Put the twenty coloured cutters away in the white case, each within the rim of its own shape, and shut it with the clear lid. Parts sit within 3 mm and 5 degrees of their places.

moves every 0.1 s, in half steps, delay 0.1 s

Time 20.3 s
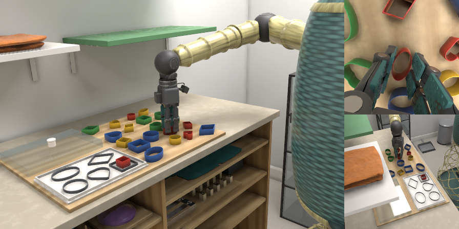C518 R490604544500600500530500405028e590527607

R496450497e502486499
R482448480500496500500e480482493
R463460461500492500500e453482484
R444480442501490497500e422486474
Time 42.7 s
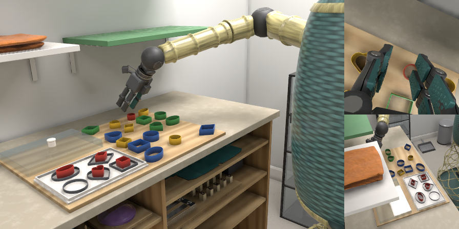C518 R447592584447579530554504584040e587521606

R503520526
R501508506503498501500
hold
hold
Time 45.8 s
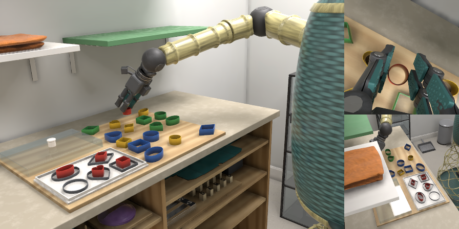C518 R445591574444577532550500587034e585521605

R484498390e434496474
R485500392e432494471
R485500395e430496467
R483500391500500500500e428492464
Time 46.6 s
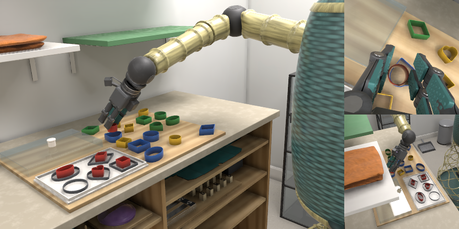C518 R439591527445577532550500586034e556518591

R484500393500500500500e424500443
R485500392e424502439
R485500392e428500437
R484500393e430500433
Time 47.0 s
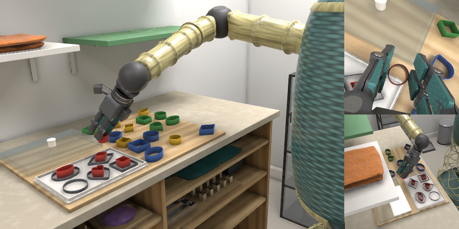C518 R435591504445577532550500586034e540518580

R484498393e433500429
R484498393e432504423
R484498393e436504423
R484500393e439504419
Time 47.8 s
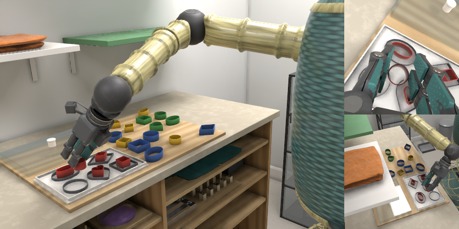C518 R428591458445577533551499586034e512519546

R494510460e481508465
R497506486e493504488
hold
hold
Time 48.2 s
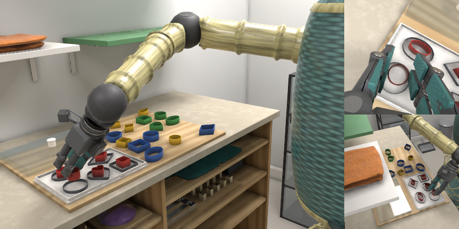C518 R427593450445576533551500586034e507521538

hold
hold
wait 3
R502510499
R504522498
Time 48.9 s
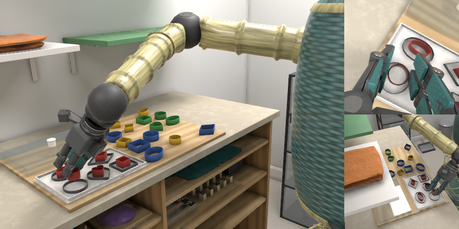C518 R427593450444576533550500586034e507521538

R502528499
R500526500e496518497
R500520500e498518501
R502514499
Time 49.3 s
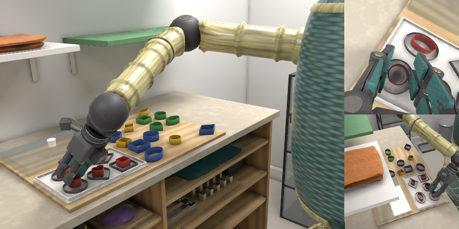C518 R427598450445576533551500586034e506523537

R502506499
hold
R500500500
hold
R500500500500500500537
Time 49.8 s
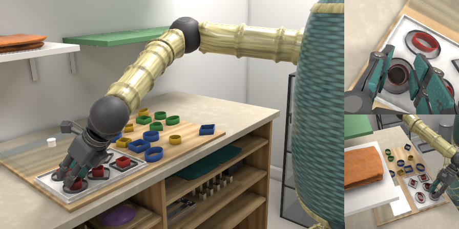C518 R427600450444576533551500586034e506525537

hold
hold
hold
hold
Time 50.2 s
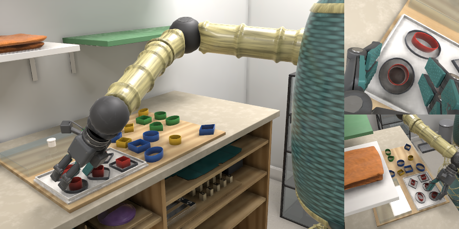C518 R427600450444576533551500586072e506525537

hold
R500496500
R500476500
R500458504e506478508
R506462524e515484528
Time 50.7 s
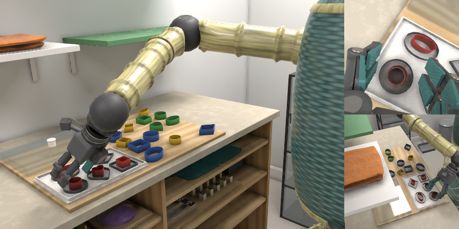C518 R427596450444576533550500586072e507523537

R511480551e525490548
R516494580e539490568
R521500598500498500500e552490584
R522498609e560492590
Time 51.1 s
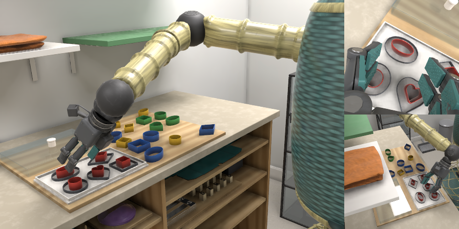C518 R430593463444576533550500586072e512520547

R522500609499498498500e564492586
R521500607e568494584
R523500606e570496580
R524498608500498500500e572496575
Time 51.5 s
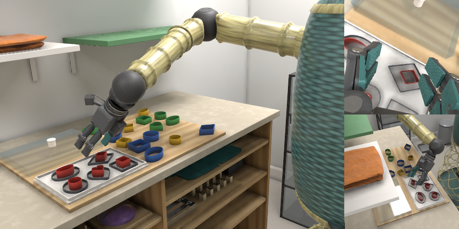C518 R435592486444577531549500587072e526519566

R522500609e575498573
R521500607e578498569
R522500609e581502566
R524500608502498499500e583502562
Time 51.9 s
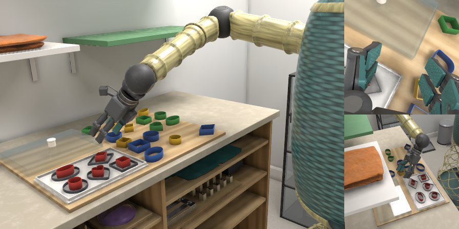C518 R440593510444577530548500588072e542518582

R523500606e582500556
R522500609e582504551
R523500606500500500500e582504547
R523500606500498500500e584500543
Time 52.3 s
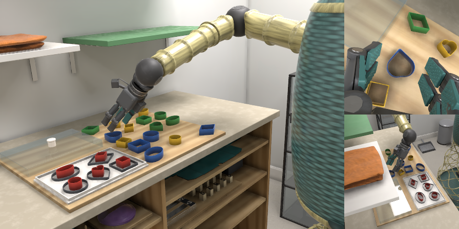C518 R445592534443577530547500588072e560519594

R523498606e582504538
R521498607e580506534
R521500607500498500500e577504529
R523500606e575506526
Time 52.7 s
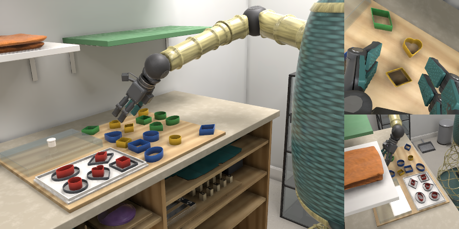C518 R449592557443577530546500589072e578520602

R524498608e577508525
R523498606e567508519
R521500607500498500500e565504515
R521500607e561504513
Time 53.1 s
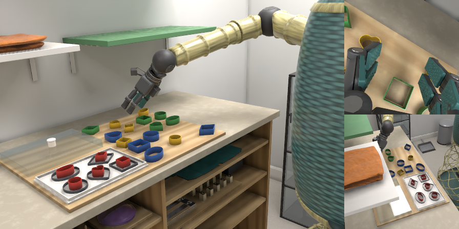C518 R454592580443577529545500589072e594521608

R521500602e556506511
R517508579e539514509
R511520555e523514506
R505516527
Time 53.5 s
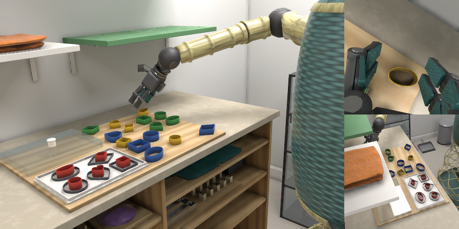C518 R459594600442577528544500590072e605523610

R501506506
hold
hold
hold
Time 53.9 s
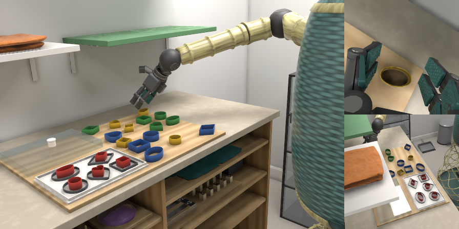C518 R459595602442577528544500590072e606524610

hold
R501500497500498500500
R498500496
hold
hold
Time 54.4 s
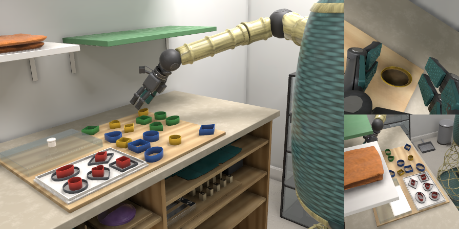C518 R459595602442577528543500590072e606524610

hold
hold
R502512499
R504526498500498500500
R504528498
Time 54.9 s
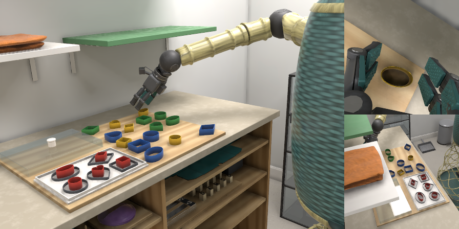C518 R459597602442577528543500590072e606524610

R502522499
R499510498
hold
hold
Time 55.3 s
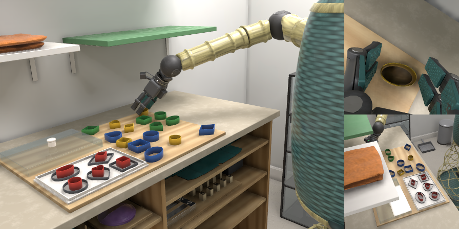C518 R459602602442577527543500591072e606526610

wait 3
R500498500
hold
R500498500
hold
hold
R499498498500500500485
hold
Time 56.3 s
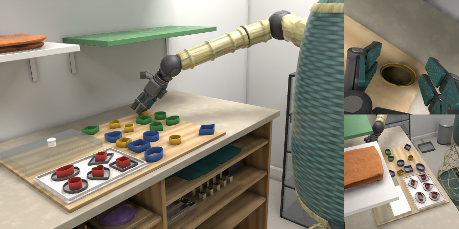C518 R459601602442577527543500591071e606525610

hold
R502500499
R502486499
R500460500500500500496e509488500
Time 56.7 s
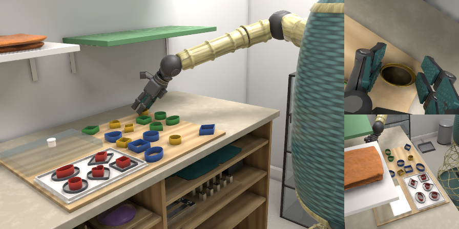C518 R459601602442577527543500591059e606525610

R494446485e499486498
R488454461500502500500
R479472436502506499500
R470488414502508499500e442486488
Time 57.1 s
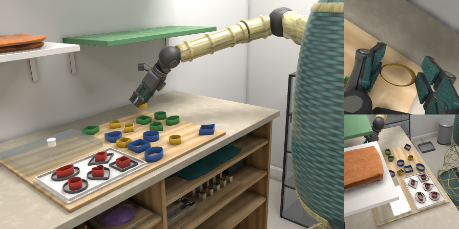C518 R458592597442577528544500590059e606522610

R467496400500506500500e431494485
R467500395500506500500e424496482
R467500395500506500500e420490477
R465500396500508500500e419494475
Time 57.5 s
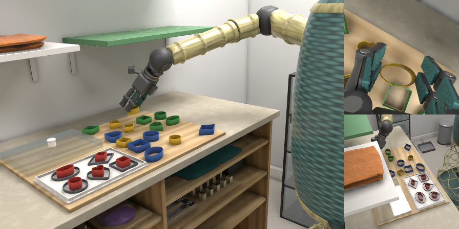C518 R451591576444577531548500588059e592520607

R465500396500508500500e417496472
R467500395500506500500e413492465
R468500397500506500500e413490460
R467498395500506500500e410494455
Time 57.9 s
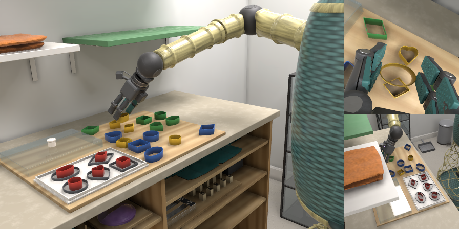C518 R443591554445577534553500585059e573518601

R468500397500506500500e410498451
R467500395500508500500e410496446
R466500398500508500500e413500444
R465500396500506500500e416500441
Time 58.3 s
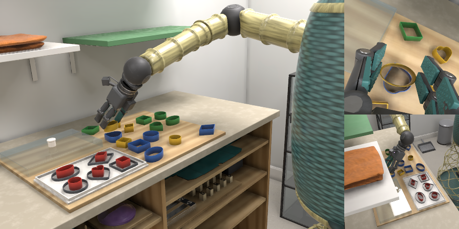C518 R436591531448577537558500582059e554517590

R466500398500506500500e418500435
R468498397501506502500e420502432
R468498397501508502500e423502428
R467500395500506500500e425504424
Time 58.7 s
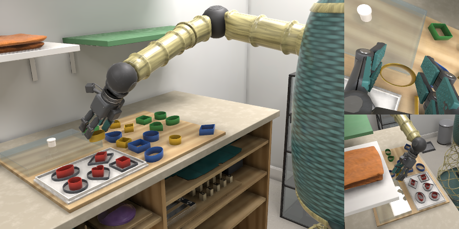C518 R429591509449576540562500579059e536517576

R467500395500506500500e427506419
R468500397500506500500e432504416
R466498398499508503500e435506412
R466498398499508503500e438510410
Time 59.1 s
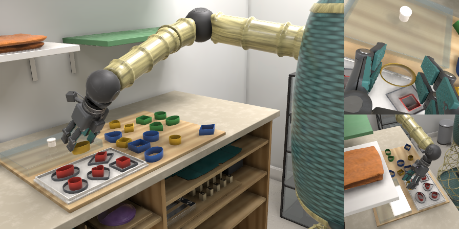C518 R421591487452577542566499575059e520518558

R471504409500506500500e447514417
R479512432e462516437
R487512459
R496506484
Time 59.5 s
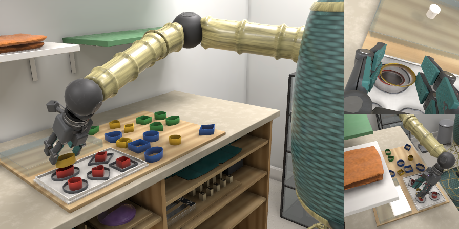C518 R416593469454577545569499573059e509521541

hold
hold
R501498502500502500500
R500500500
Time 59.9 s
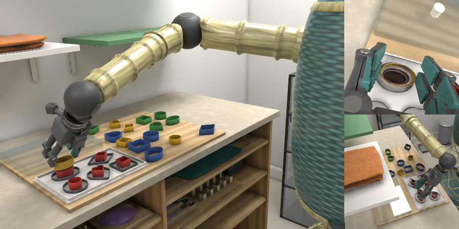C518 R415593468453577544569500573059e508521540

R499500498500500500500
R501504497
R502510499
R500516500
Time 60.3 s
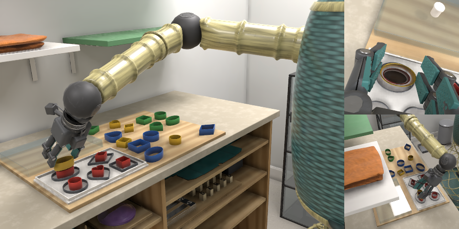C518 R415594468453577544569500572059e508521539

R500522500500498500500e499518503
R500526500
R501522502
R500514500
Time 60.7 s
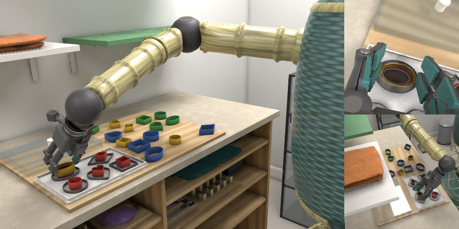C518 R415598468453577544568500573059e507524539

hold
hold
hold
R500500500500500500510
R500500500500500500505
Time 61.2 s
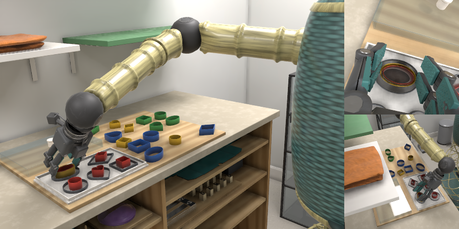C518 R415600468453577544568500573059e507525539

hold
hold
R500486500
R500464500e504482503
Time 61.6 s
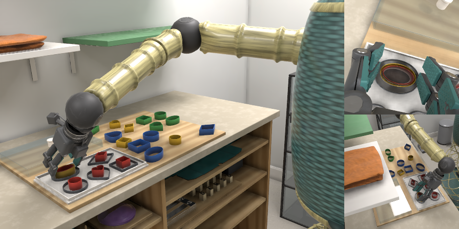C518 R415600468453577544568500573064e507525539

R504456512500498500500e511480517
R507470535500496500500e522482536
R512486564499494498500e532488555
R514496586499490498500e549490578
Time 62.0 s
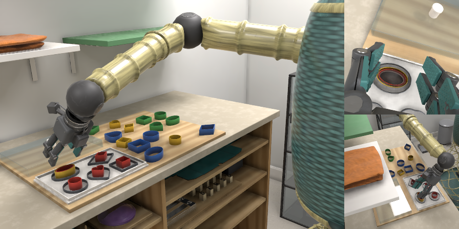C518 R416593472452577543567500574064e510521543

R517498600499488498500e559492589
R521500602500488500500e562496587
R519500603500488500500e565496583
R520502601499488498500e567498578
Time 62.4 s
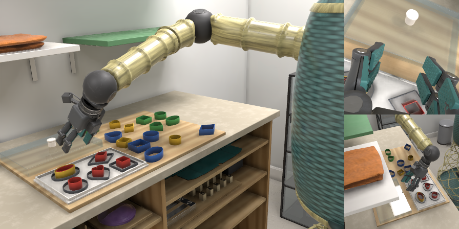C518 R420592492450577539561500579064e521519561

R518498601499488498500e569500574
R517500600500488500500e572500570
R518500601500488500500e575502569
R520500601500488500500e573498561
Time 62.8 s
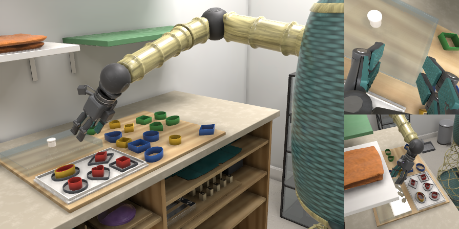C518 R424592514446577534553500585064e537519577

R518498601500490500500e577498559
R518498601500488500500e577504554
R520500601500488500500e578506552
R520500601500488500500e574504544
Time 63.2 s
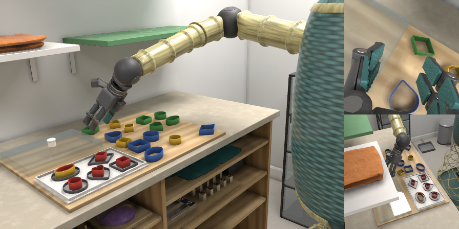C518 R428592536444577529546500589064e553519590

R519500599500488500500e575506542
R518500601501488502500e575508539
R516506589501490502500e564508531
R513516566501492502500e543512520
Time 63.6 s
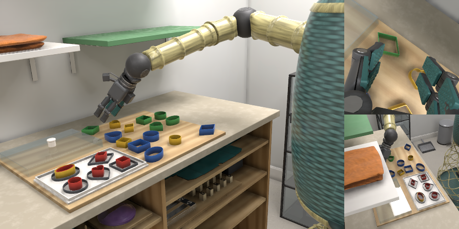C518 R432592558441577524537500593064e569521599

R505518536e522514511
R501510515e509504504
R501502502500500500500e503498501
hold
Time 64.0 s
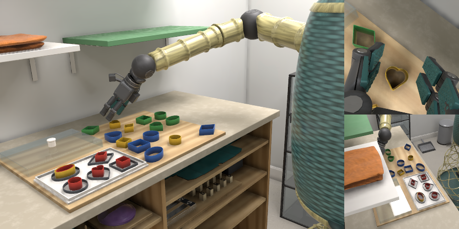C518 R434595568439576522534500594064e575523602

hold
R498512501500504500491
R498524501
R499526498500504500500
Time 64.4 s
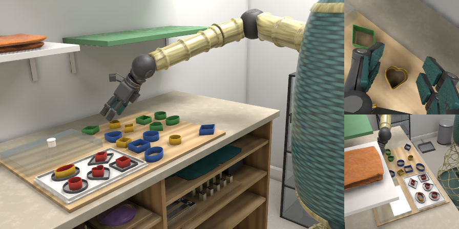C518 R434596568440576522535500594062e575523602

R501520497500502500500
R501510497e498514501
Re504508503
hold
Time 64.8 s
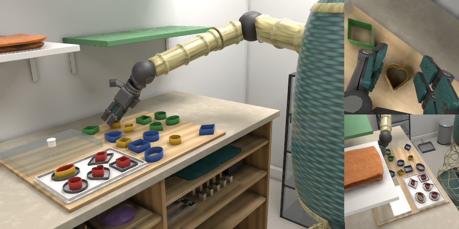C518 R434600568440577523536500593055e574525602

hold
R499500498500500500485
hold
hold
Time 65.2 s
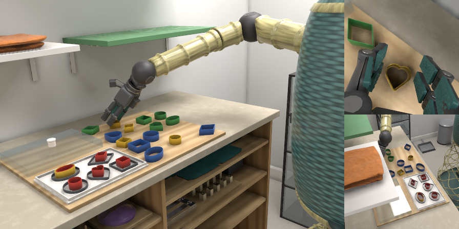C518 R434600568440577523536500593055e574525602

hold
R500494500
R500472500500500500495
R500450496e504474498
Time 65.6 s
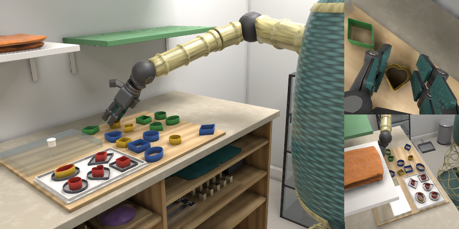C518 R434600568440577523536500593044e574525602

R502450474500502500500e498478496
R503464451502506499500e481482490
R502482424502508499500e460488481
R503494403500510500500e447490474
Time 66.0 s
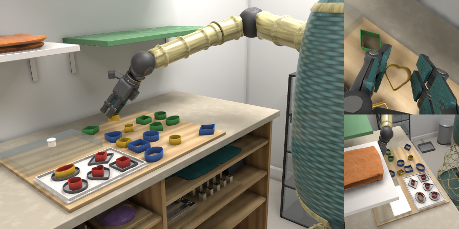C518 R434591563440576524538500593044e573520601

R505500395500512500500e441496470
R506498397500512500500e439494467
R504500398500512500500e434490461
R505500395500512500500e433494459
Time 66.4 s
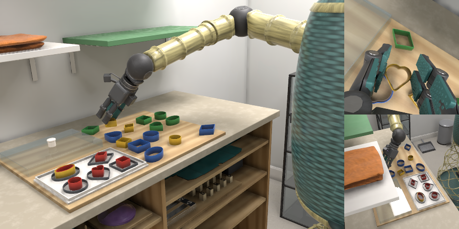C518 R435590541442576529545500589044e561519595

R505500395500512500500e430496454
R505500395499510498500e430496449
R503500396499510498500e430494446
R504500398500512500500e427500439
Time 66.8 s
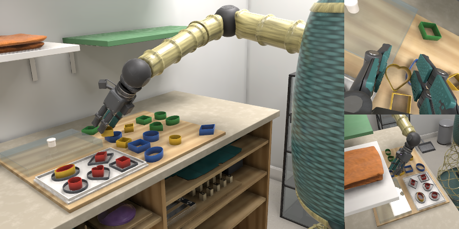C518 R436590519445577534553500585044e546518585

R506500397500512500500e427502435
R506500397502512499500e430498433
R504498398500512500500e432500428
R505498395500512500500e433504425
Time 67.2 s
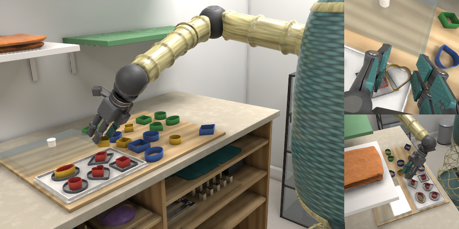C518 R437591497449577539560500580044e531517571

R506500397500510500500e435506421
R505502400500510500500e440502418
R505508420500508500500e454510436
R502512444500506500500e466512450
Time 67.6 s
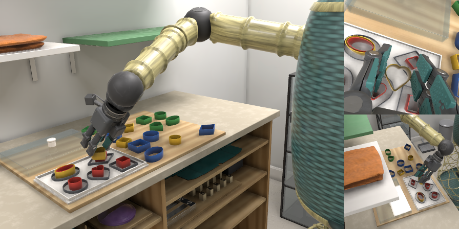C518 R438591475452577543567500575044e517518555

R502510474e484506474
R501506493e495508496
Re500500500
hold
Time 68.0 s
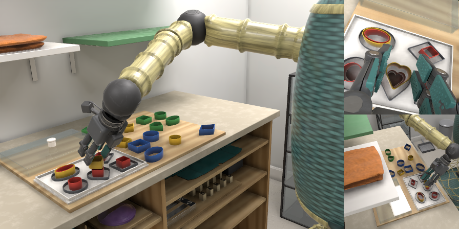C518 R439593467453577544569500573043e513520548

hold
R504498498500492500500
R507500496500486500500
R505502497e505502509
